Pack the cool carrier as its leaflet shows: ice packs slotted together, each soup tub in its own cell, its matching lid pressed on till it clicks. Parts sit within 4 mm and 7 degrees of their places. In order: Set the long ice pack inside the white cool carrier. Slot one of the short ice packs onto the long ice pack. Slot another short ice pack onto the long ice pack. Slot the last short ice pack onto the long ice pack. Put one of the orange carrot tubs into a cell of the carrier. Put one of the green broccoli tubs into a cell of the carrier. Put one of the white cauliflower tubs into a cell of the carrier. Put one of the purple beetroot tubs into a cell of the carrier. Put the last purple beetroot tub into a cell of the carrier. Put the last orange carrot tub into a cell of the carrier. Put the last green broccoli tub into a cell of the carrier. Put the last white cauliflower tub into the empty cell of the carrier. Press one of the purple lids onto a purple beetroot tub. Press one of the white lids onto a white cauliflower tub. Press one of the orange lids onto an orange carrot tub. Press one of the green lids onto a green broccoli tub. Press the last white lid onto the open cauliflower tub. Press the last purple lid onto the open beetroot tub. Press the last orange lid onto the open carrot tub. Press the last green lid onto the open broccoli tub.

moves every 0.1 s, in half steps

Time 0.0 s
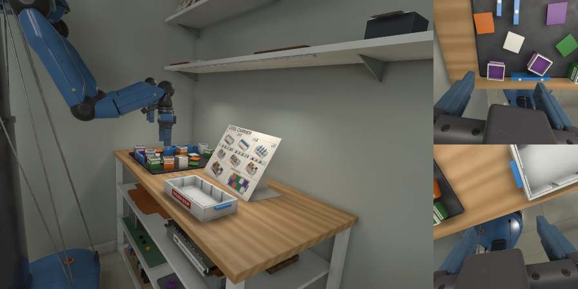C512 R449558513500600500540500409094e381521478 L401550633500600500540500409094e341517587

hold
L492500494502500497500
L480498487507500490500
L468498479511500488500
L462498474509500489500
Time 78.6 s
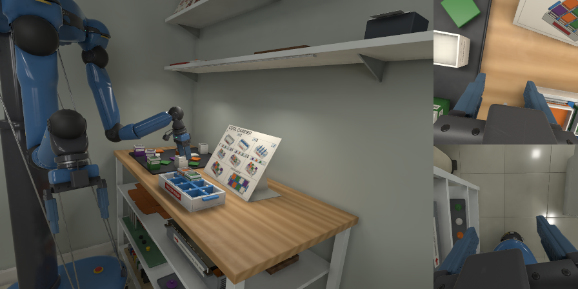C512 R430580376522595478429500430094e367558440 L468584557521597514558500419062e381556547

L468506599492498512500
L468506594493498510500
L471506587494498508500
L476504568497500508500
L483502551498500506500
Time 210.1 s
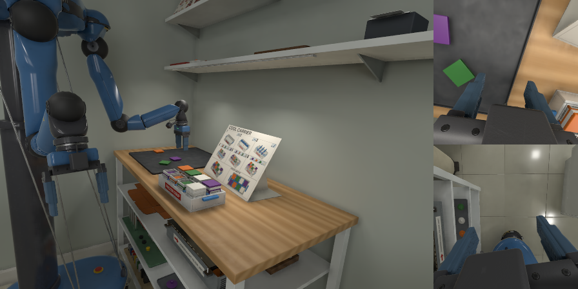C512 R430570376522595478429500430094e367548440 L459579581505600501562498421064e384544556

L461502599
L461502599501498503500
L461502599501496506500
L462512597501498506500
L464530589498498506500
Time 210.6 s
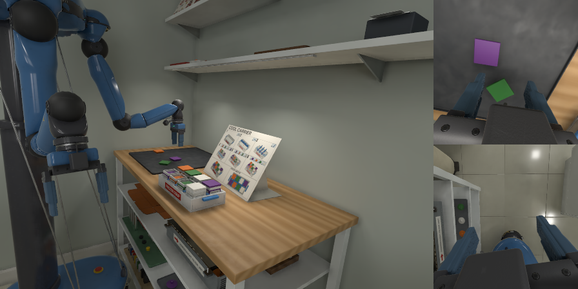C512 R430570376522595478429500430094e367548440 L449581608502600501563499423064e384543564

L472550568
L487568534
L496568509502498501500
L500552500
L501532498
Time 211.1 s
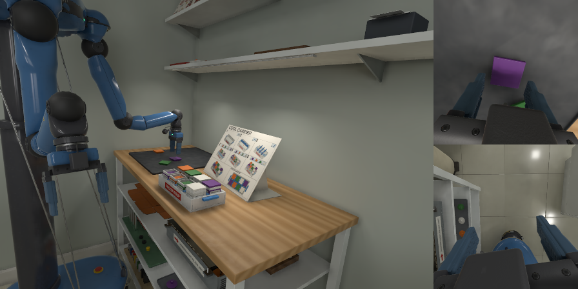C512 R430570376522595478429500430094e367548440 L445596618500600500565500424064e383543567

hold
L500502500
hold
hold
L503516499498500499512
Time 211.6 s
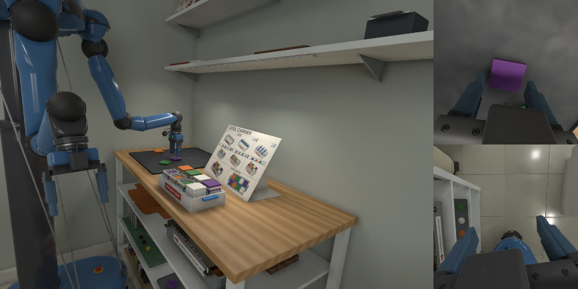C512 R430570376522595478429500430094e367548440 L445598618500600500565500424064e383543567

L504532498
L503536499
L500532500
L500518500
L500506500
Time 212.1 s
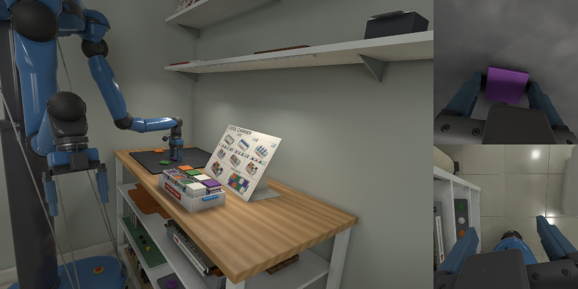C512 R430570376521595478429500430094e367548440 L445606618500600500565500424076e383543568

hold
hold
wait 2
L498500499500500500460
L498498499500500500460
L500498500500500500460
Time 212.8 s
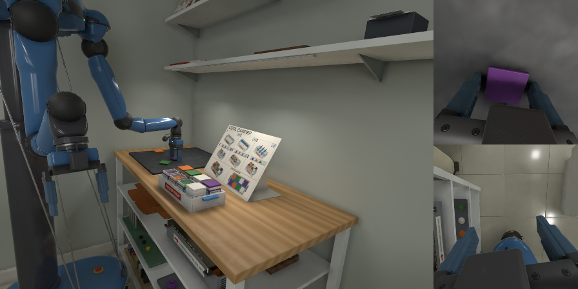C512 R430570376521595478429500430094e367548440 L445606618500600500565500424076e383543567

hold
L500500500500500500460
L500500500500500500460
L500500500500500500490
L500500500500500500490
L500490500500500500490
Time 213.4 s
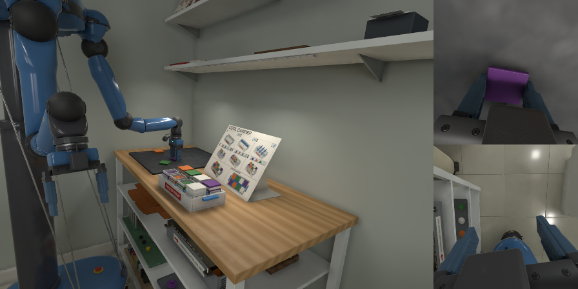C512 R430570376521595478429500430094e367548440 L445606618500600500565500424057e383543568

L500472500
L499448497
L500426493
L503420473499502502500
L508426445
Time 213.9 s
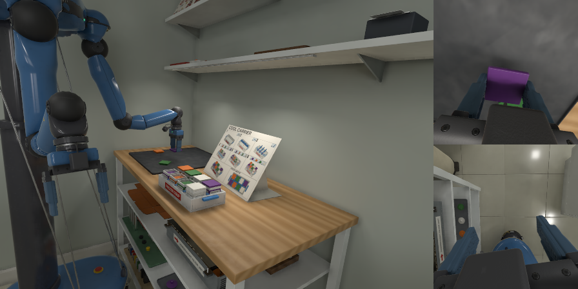C512 R430570376521595478429500430094e367548440 L446589613500600500564500423057e383543566

L510444420500502500500
L512466402502502497500
L513484393501502496500
L514496392499504497500
L513500393499504497500
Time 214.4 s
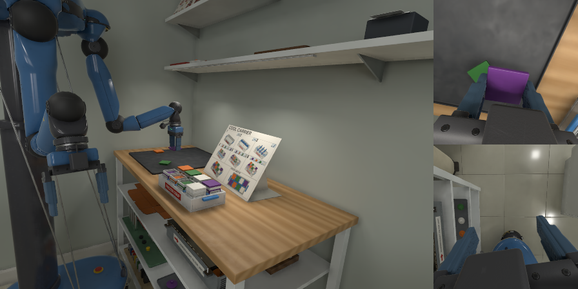C512 R430570376521595478429500430094e367548440 L449582586503600502562500421057e378546556

L513502393
L514502392498502499500
L513502391
L513502391497502498500
L513502391496502499500
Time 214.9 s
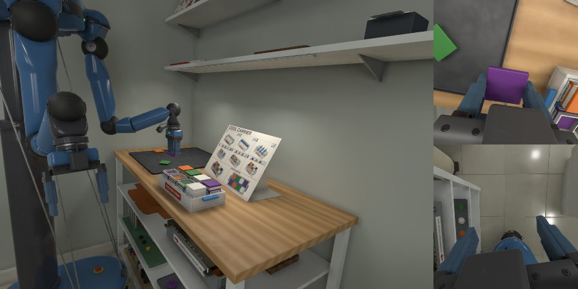C512 R430570376521595478429500430094e367548440 L453583556504600501560498420057e374547549

L513502391497502501500
L513502391499504502500
L514502392
L514500392498502503500
L511500397
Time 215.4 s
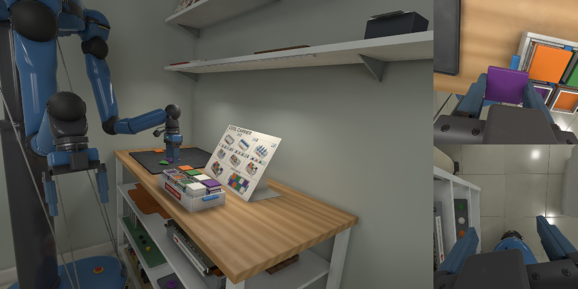C512 R430570376521595478429500430094e367548440 L455583530502600500559499419057e379546544

L510500406498502503500
L511502423
L508500445499500502500
L503500466
L500500486
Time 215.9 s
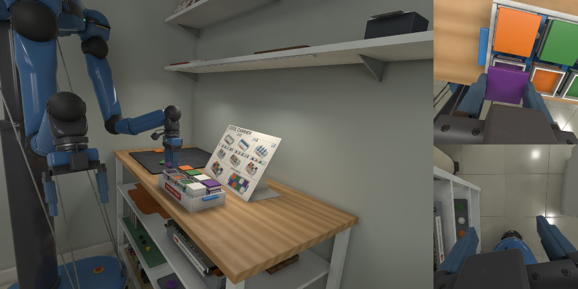C512 R430570376521595478429500430094e367548440 L457583511500600500558500419057e384544538

hold
hold
hold
L500508500502502501500
L503518499
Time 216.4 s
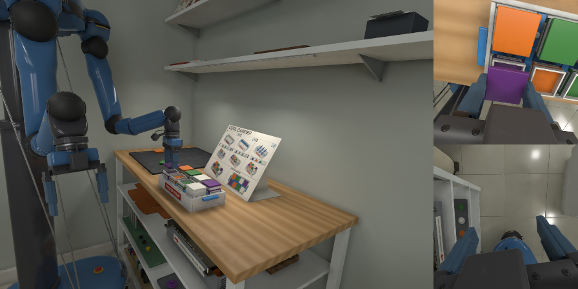C512 R430570376521595478429500430094e367548440 L457585511500600500558501418057e385544538

L503522499
L500520500
L499522502
L500522500
L500520500
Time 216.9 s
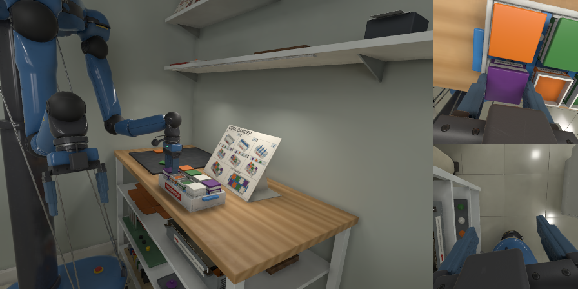C512 R430570376522595478429500430094e367548440 L458590511500600500558500418057e384544538

L500520500
L500524500
L500526500
hold
L499524502
L499514502
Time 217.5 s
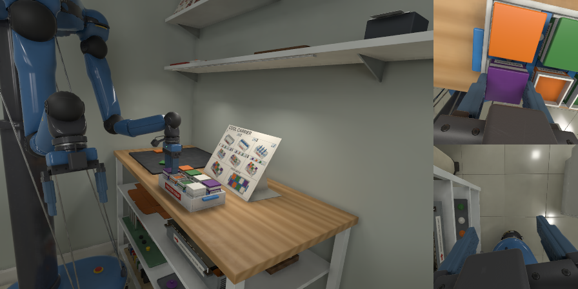C512 R429570376522595478429500430094e367548440 L458590511500600500558500418057e384544538

L499504502
L500500500
L500498500
hold
hold
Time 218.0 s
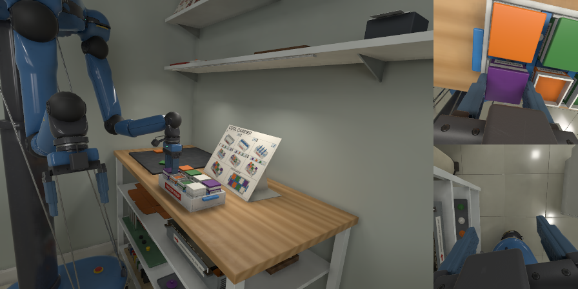C512 R430570376521595478429500430094e367549440 L458590511500600500557500418057e384544538

L500498500500500500510
L500498500500500500507
hold
hold
L499488502
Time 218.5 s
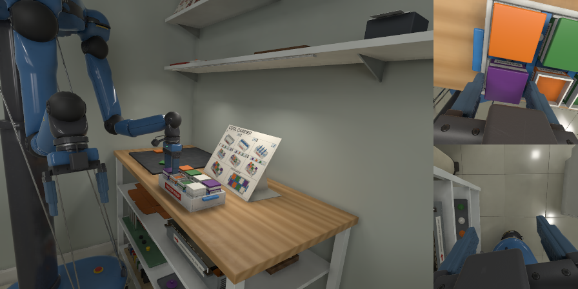C512 R430570376521595478429500430094e367548440 L458590511500600500558500418064e384544538

L498472503499502497500
L494460520499506494500
L487458549498514492500
L476466575499520490500
L469484593500522493500
